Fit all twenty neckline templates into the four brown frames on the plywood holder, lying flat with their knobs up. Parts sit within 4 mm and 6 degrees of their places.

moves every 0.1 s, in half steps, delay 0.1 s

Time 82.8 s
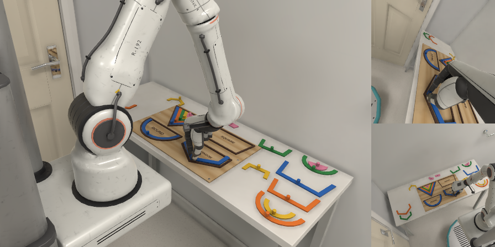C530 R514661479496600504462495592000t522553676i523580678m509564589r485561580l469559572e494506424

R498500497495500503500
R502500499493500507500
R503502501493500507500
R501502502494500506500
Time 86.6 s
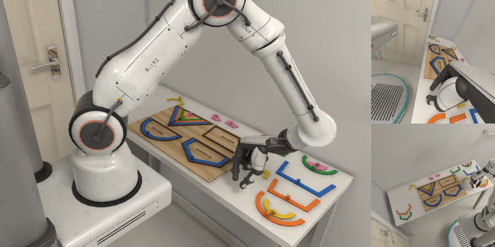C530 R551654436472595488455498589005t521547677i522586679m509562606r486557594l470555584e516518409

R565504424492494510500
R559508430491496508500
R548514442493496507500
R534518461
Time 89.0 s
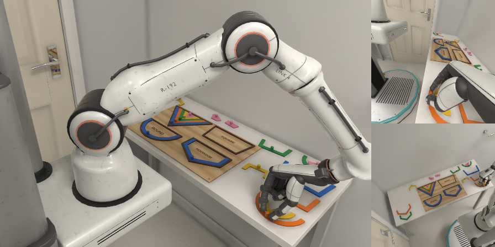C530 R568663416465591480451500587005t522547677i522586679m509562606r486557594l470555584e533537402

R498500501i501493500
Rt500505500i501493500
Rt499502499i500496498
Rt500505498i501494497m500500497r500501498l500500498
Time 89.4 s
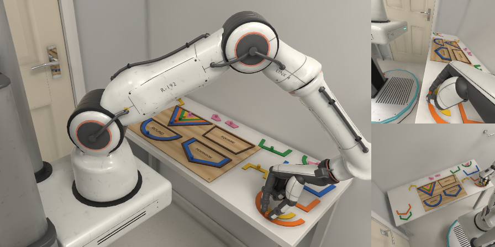C530 R568663416465591480451500587000t522551677i523580679m509562606r486557594l470555584e533537402

Rt500509497i501491496m500499495r500500496l501500496
Rt500507498i501493498r500500496l501501496
R497496499t500504499i501496499m500500495r500500496l501501496
R497482499m500500495r500500496l500501497
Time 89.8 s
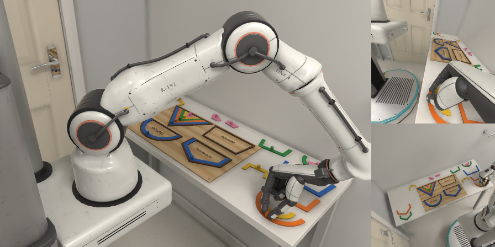C530 R568663416465591480451500587000t522552676i523579678m509561601r486557590l470556581e533537402

R495464503m500500496r500501496l500501497
R480452520m500501497
R463452541502498499500
R444466561r499501499
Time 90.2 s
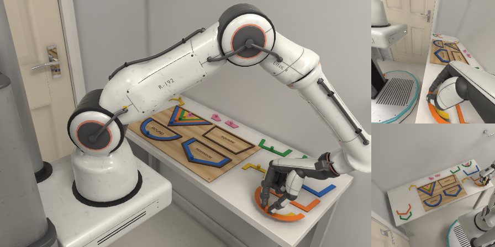C530 R566657418465592480451500587000t522551676i523580678m509562596r486558585l470557577e530533403

R433482573
R428492579502500499500i500496499m500500499
R428496579t500505498i500495498r500501499l500500499
R429498578503498498500t500506498i500494498m500500498r500501498l500501499
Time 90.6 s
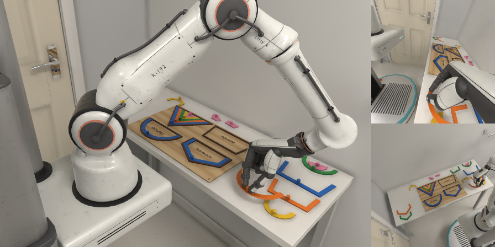C530 R553652433466592480450501586000t522551676i523580678m509563595r486558585l469557577e521523410

R429498578t501507498i501493498m500500497r500501497l500501498
R426498580504500499500t501508498i501492498m500501496r500501497l500501498
R429498578t501509497i501491497r500501497l501501498
R429498578504500499500t501510497m500500498r500502498
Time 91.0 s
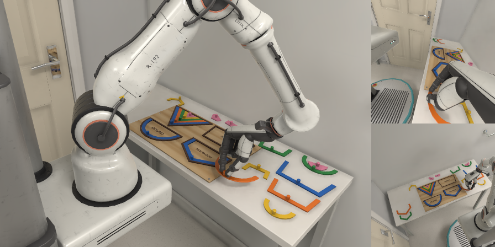C530 R537652450468593480448501586000t522551676i523579678m509563592r486559582l469559574e513517418

R431500577503500498500l500500499
R428498579503500498500m500500499r499501499l500500499
R428498579506500498500
R429498578506500498500
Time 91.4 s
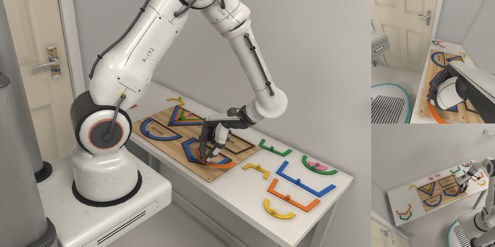C530 R522652467469593480448501585000t522551676i523579678m509564590r486561580l469559573e505513426

R430498580
R430498580504500499500
R429498581
R428498579506500498500
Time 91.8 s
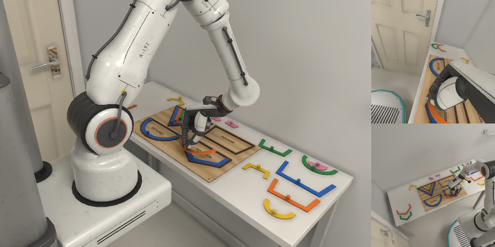C530 R506652485470594481447501585000t522551676i523579678m509564590r485561580l469559572e498511433

R428498579
R429498578504500499500
R430498580504500499500
R430500580506500498500
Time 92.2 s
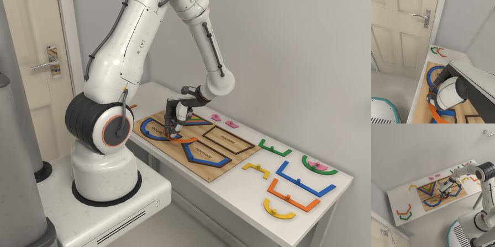C530 R491652502472594481446500584000t522551676i523579678m509564590r485561580l469559572e490511440

R431504577
R442514565504500499500
R457522550
R479528526
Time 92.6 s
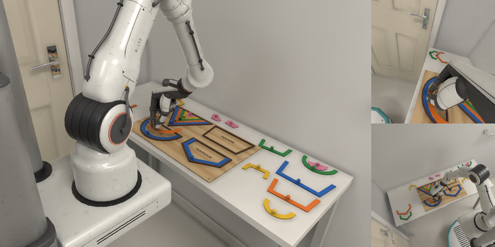C530 R476654518473595482445500584000t522551676i523579678m509564590r485561580l469559572e484513448

R494526509
R502516499
Rt501508498i501493498m500500499
Rt501505499i501496499
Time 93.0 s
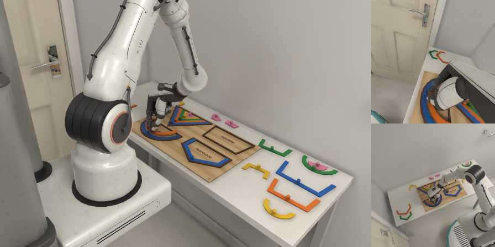C530 R473659522473595483445500584000t522551676i523579678m509564590r485561580l469559572e485516453

R501498497502500499500t501504499i501497499m500499502r500499502l501499502
Rm500499504r500499503l501499503
Rm500499504r500499503
Rl501499502
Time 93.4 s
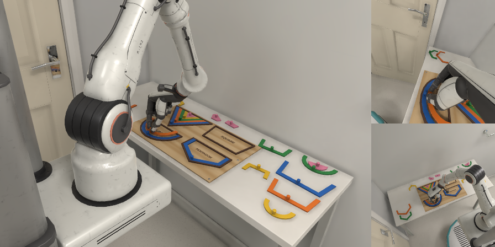C530 R473659522473595484446499584000t522551676i523580678m509563591r485560582l469558574e485516453

hold
R501498497
R502498496
Rm500500501r500500501
hold
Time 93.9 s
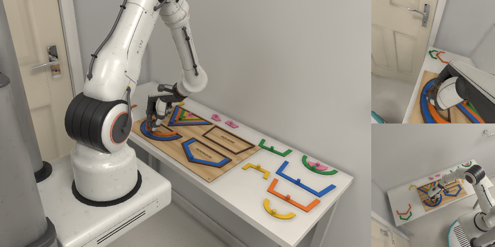C530 R473659522473595484446499584000t522551676i523580678m509563594r485560583l469557576e485516453

hold
R498500497503502498500
R497504495506504494500
R497504495
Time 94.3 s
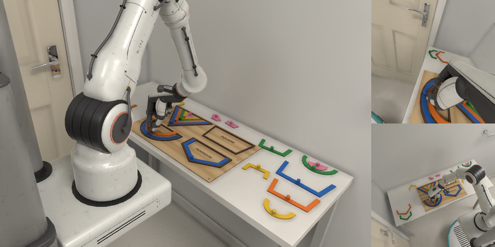C530 R473660522474596485446498584000t522551676i523580678m509563594r486560584l469557576e485516453

R498504494503500498500
R499502496500500500500
R498500497498500501500
R499500498494500506500
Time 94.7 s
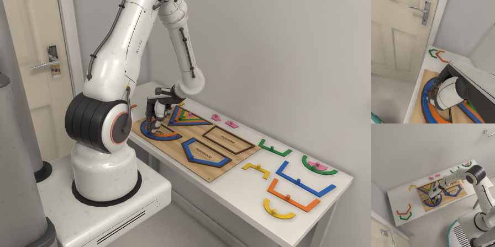C530 R473661521475596486447499585000t522551676i523580678m509563594r486560584l469557576e484516452

R503502501492500510500
R504502499494500509500
R503500501494500506500
R501500497
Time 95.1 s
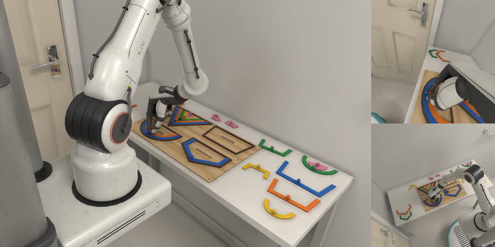C530 R473661521470594482447500585000t522551676i523580678m509563594r486560584l469557576e486518454

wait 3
Rt500502499i500498499
Rt500499500i500499500
R499498498i500501500
Rt500498500i500502500
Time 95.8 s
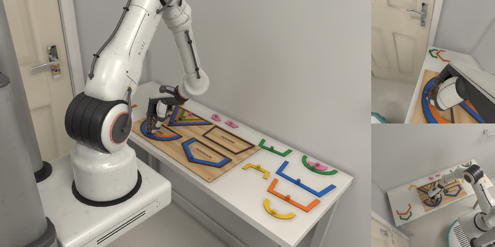C530 R473661521469593481447500585000t522551676i523581679m509563594r486560584l469557576e487519455

Rt500498500i500503500
R501498497t500497500
Rt500496500i499503500
hold
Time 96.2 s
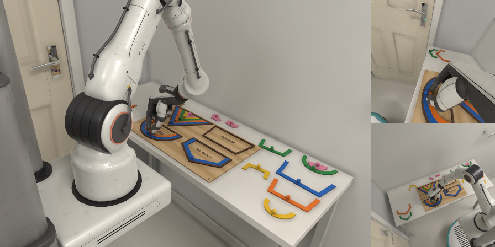C530 R473661521470593481447500585003t522548676i523583679m509563595r486560584l469557576e486519455

hold
Ri500501500
R499488498t500501500
R499472498
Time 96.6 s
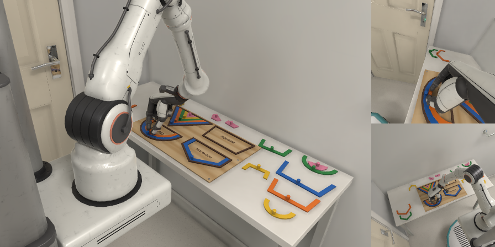C530 R473661521469593481447500585006t522546676i523585678m509563595r486560584l469557576e487519455

R487464513502498499500i500502500m500500503r500500503l500499502
R463466539502496496500m499501505l501499506
R443476562503494493500i499501500m499502505
R430488572504494492500m500500503r500500503l501499505
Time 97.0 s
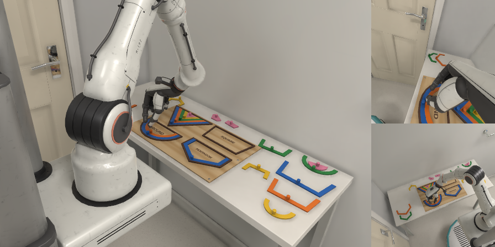C530 R468655527472594481445500584007t522547676i523586678m509563598r486559587l469556580e483516454

R428494576507494493500m500500503l500500503
R429496578507494493500t500500501r500500503l500500502
R428496579508494494500m500500503r500499502
R428496579508494494500r500499502
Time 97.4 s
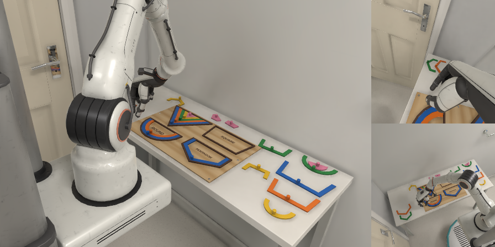C530 R453654545478596483441501581007t522547677i522586678m509564602r486559591l469556584e474519460

R428496579508494494500m500499502r500499502
R428496579508494494500r500499502
R430498575510494493500m500499501
R429498578510494493500m500499501r500499501
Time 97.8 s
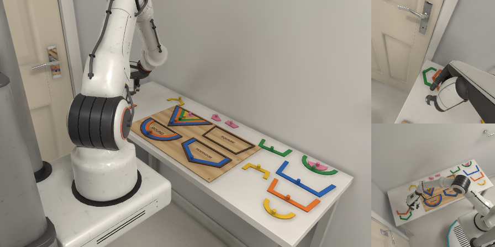C530 R437654562484598485437501577006t522547677i522586678m509563604r486558593l469556584e466525468

R434502570508494494500
R444508561508496494500
R461514543508498497500
R476518525506498498500
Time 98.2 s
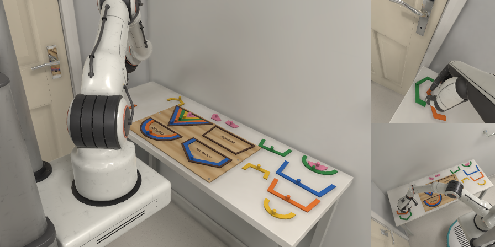C530 R424656577489599489433501575006t522547677i522586678m509562605r486557594l469556584e459534476

R491516511
hold
R500500500
hold
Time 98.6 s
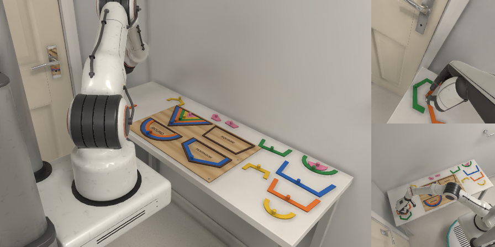C530 R422658580490599490433500574006t522547677i522586678m509562605r486557594l469556584e457538478

hold
hold
R501508497
R502518496
R502522496
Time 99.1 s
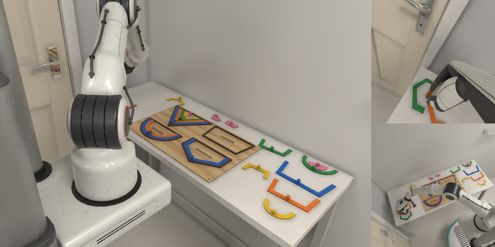C530 R422659580490599491433500574006t522547677i522586678m509562605r486557594l469556584e457538479

R501516497
hold
hold
hold
